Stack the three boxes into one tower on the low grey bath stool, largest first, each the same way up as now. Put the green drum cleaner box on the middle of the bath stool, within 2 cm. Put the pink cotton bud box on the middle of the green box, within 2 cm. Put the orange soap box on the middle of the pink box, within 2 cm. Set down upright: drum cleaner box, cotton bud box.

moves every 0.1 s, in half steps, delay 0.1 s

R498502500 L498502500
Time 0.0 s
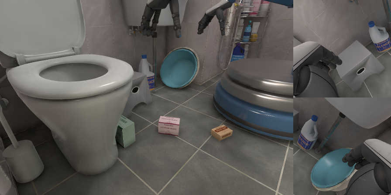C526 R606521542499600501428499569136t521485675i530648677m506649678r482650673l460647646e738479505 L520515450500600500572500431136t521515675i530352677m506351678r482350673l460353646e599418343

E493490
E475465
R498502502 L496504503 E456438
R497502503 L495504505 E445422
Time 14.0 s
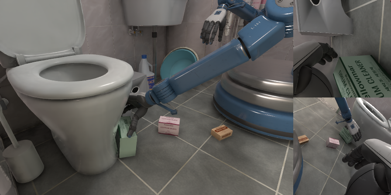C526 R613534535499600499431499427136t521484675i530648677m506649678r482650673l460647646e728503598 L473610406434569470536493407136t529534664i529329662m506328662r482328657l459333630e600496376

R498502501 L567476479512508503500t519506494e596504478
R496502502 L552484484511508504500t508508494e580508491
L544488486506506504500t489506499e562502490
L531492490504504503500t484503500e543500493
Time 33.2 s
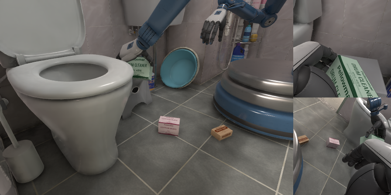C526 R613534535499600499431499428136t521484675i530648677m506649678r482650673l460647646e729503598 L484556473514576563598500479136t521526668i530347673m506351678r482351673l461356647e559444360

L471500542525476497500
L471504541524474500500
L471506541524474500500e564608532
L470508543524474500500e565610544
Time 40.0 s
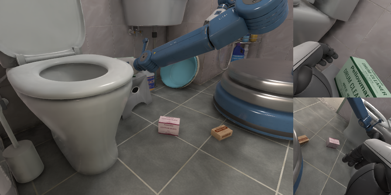C526 R613534535499600499431499428136t521484675i530648677m506649678r482650673l460647646e729503598 L464566487487543589599500515136t520534664i529332664m506332665r482331661l460338635e583494384

L527498463481522498500t501490507i500510507m500510507r500510507l500509507
L534498464477528498500i500511507m500511507r500510507l500509506
L536498465476530500500i500511507m500511507r500511507l500507505
L541498465474532501500t500496503i500511506m500511505r500511504l500508505
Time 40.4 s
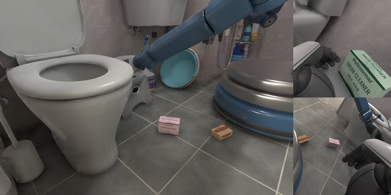C526 R613534535499600499431499428136t521484675i530648677m506649678r482650673l460647646e729503598 L472566479502555583600500498136t521524671i529345673m506345674r482344670l460351644e575479372

L544502461474532501500t500494504i500511504m500511503r500511502l500508504
L544500461475532503500t500491504i500511502m500511501r500511500l500508504
L548502462476532505500t500489504i500510501m500511500r500510500l500503502e466420474
L548500462477532507500t500489502i501509499m500510499r500510500l500500501e470426479
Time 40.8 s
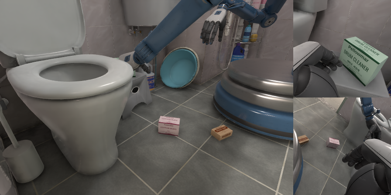C526 R613534535499600499431499428136t521484675i530648677m506649678r482650673l460647646e729503598 L482566470517570569597501475135t521516675i529360678m506359678r482359672l460361650e565460364

L550502461477534507500t500490501i501510500m500510500r500510500l500501500e472428482
L549504459477534507500t500490500i500509499m500510500r500511500l500504502e476428483
L549510459479532508500t500493499i500505500m500505500r500505500l500499500e481440487
L545514461482534509500t500495499i500505500m500505500r500504500
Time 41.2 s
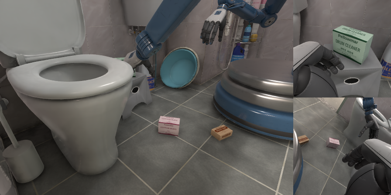C526 R613534535499600499431499428136t521484675i530648677m506649678r482650673l460647646e729503598 L494567461526582551588501453108t521502677i530373678m506373678r482373672l460363651e560446360

L540520463483536510500t500493500l500501500
L536524463485536510500t500495500l500504502
L532528465486534509500t500496500l500505502
L530530466487534511500t500496500l500505502
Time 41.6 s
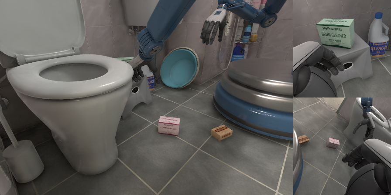C526 R613534535499600499431499428136t521484675i530648677m506649678r482650673l460647646e729503598 L503571451530589533573500432098t521495677i530376678m506376678r482375672l461367653e557439359

L528532467488536512500t500498500i500502500m500501500l500505502
L526532466490536511500t500494500i500504500m500502500
L527536465490534511500t500499500i500499500m499500500
L527538467493534512500i500498500m500499500
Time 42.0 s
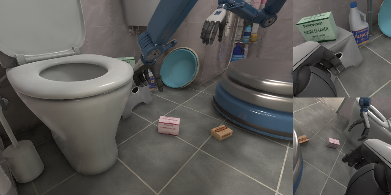C526 R613534535499600499431499428136t521484675i530648677m506649678r482650673l460647646e729503598 L510578443528594518553500415091t521490677i530379678m506377678r482375672l461372655e557439359

L524538466493536512500t500501500m500499500
L524538466493536512500
L524538466495534513500
L526540466497534512500
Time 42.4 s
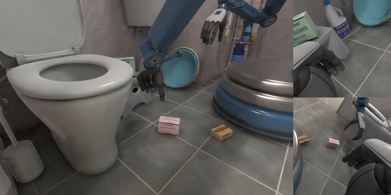C526 R613534535499600499431499428136t521484675i530648677m506649678r482650673l460647646e729503598 L515586435521598506528500404094t521491677i530376678m506376678r482375672l461372655e558442360

L523542465495536513500
L521542465497536512500
L524542466499534512500e521530499
L523540465500534513500
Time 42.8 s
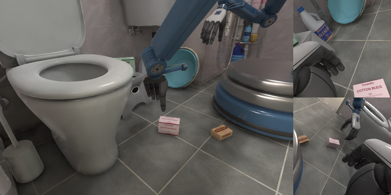C526 R613534535499600499431499428136t521484675i530648677m506649678r482650673l460647646e729503598 L519595427511599501501501400094t521491677i530376678m506376678r482375672l461372655e561448360

L520538468499530512500
L515532475500526509500
L510528480501522506500
L508522485501516506500
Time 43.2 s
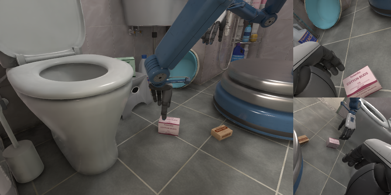C526 R613534535499600499431499428136t521484675i530648677m506649678r482650673l460647646e729503598 L523602420502600500478500402094t521491677i530376678m506376678r482375672l461372655e566454360

L505514491
hold
hold
hold
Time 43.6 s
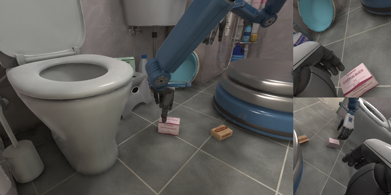C526 R613534535499600499431499428136t521484675i530648677m506649678r482650673l460647646e729503598 L524604419500600500473500404094t521491677i530376678m506376678r482375672l461372655e567456360

hold
hold
L499500498
hold
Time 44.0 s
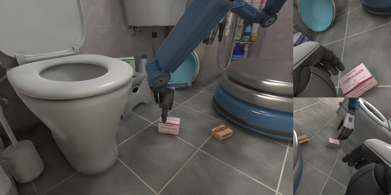C526 R613534535499600499431499428136t521484675i530648677m506649678r482650673l460647646e729503598 L524604419500600500474500404094t521491677i530376678m506376678r482375672l461372655e567456360

hold
hold
L509518514t500499500i500502500m500502500r500502500
L519532526500498500500t500496500i500505500m500505500r500505500l500504500
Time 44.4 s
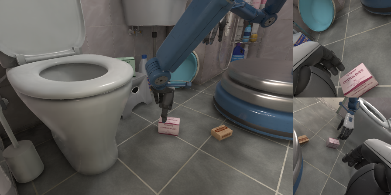C526 R613534535499600499431499428136t521484675i530648677m506649678r482650673l460647646e729503598 L524604419500600500474500404094t521491677i530376678m506376678r482375672l461372655e567456360

L528546535500496500500m500505500r500505500
L530556539500496500500t500496500i500504500m500504500r500504500l500504500
L524564537t500499500i500501500m500501500l500502500
L517566527500498500500t500494500i500504500m500502500
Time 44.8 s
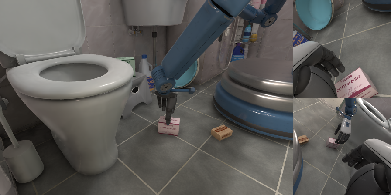C526 R613534535499600500431499428136t521484675i530648677m506649678r482650673l460647646e729503598 L530615427500600500476500403084t521487677i530381678m506381678r482381672l461378655e569464364

L510560515t500498500i500501500m500501500r500501500
L505552506t500497500i500502500m500502500
L500540500t500501500i500499500m499500500
L497530499m500499500
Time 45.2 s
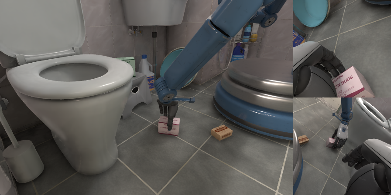C526 R613534535499600500431499428136t521484675i530648677m506649678r482650673l460647646e729503598 L532627430501600500477500403079t521484677i530384678m506383678r483381672l461379655e573476371

L499518498m500499500
hold
L498502501
hold
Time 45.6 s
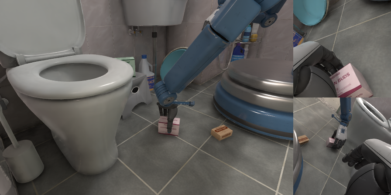C526 R613534535499600499431499428136t521484675i530648677m506649678r482650673l460647646e729503598 L532629430500600500477500403081t521484677i530383678m506382678r483382672l461379655e574479374

Lt500499500i500502500m500502500r500502500l500501500
Lt500495500i500505500m500505500r500505500l500504500
Lm500505500r500505500l500504500
Lt500496500i500505500m500505500r500505500l500504500
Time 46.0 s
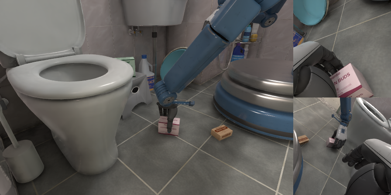C526 R613534535499600499431499428136t521484675i530648677m506649678r482650673l460647646e729503598 L532629430500600500477500403075t522482677i530386678m506385678r483385672l461382655e574479374

Lt500496500i500505500m500505500r500505500l500504500
Lt500496500i500505500m500505500r500505500l500504500
Lt500496500i500505500m500505500r500505500l500504500
Lt500496500i500505500m500505500r500505500l500504500
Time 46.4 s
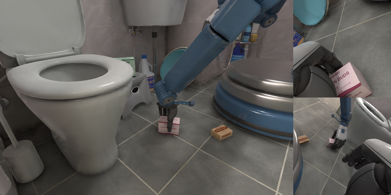C526 R613534535499600499431499428136t521484675i530648677m506649678r482650673l460647646e729503598 L532629430500600500477500403064t522477677i530392678m506392678r483391672l461387655e574479374

Lt500501500i500501500m500506500r500505500l500504500
Lt500497500i500501500m500500499r500505500l500506500
Lt500492499i500502499m500500499l500506500
Lt500487498i500505499m500500499r499500500
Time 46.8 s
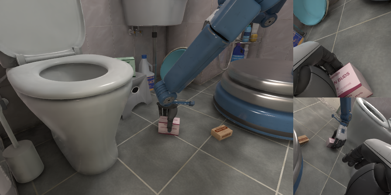C526 R613534535499600499431499428136t521484675i530648677m506649678r482650673l460647646e729503598 L532629430500600500477500403062t522478677i530394678m506394678r482396673l461393655e574479374

L498500501r500501500
L495486504i500506500m500503500l500501500
L489470510
L477452517500498500500i500507499
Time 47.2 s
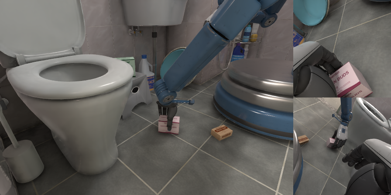C526 R613534535499600499431499428136t521484675i530648677m506649678r482650673l460647646e729503598 L531627430500600500477500403060t522475676i530394678m506394678r482395673l461396655e573478373

L468438526500494500500t499490499
L458426533502492499500
L451420541502490499500
L443418547502488499500e464446489
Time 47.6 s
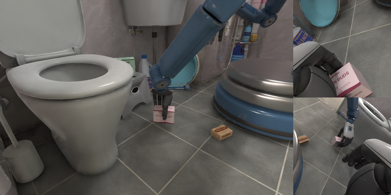C526 R613534535499600499431499428136t521484675i530648677m506649678r482650673l460647646e729503598 L524612437500600500481500402060t522476677i530395678m506395678r482396673l461396655e567467368

L442418550501488497500e464448495
L444420549501488497500
L441420548502488499500
L443422547502488499500
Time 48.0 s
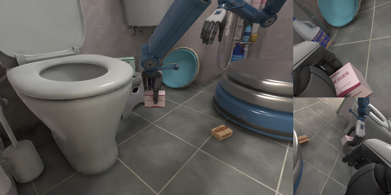C526 R613534535499600500431499428136t521484675i530648677m506649678r482650673l460647646e729503598 L511594447500600499491499400060t522476677i530395678m506395678r482396673l461396655e558455367

L441422548500488500500
L442422550503488501500
L442420550503488501500
L441420548502488499500
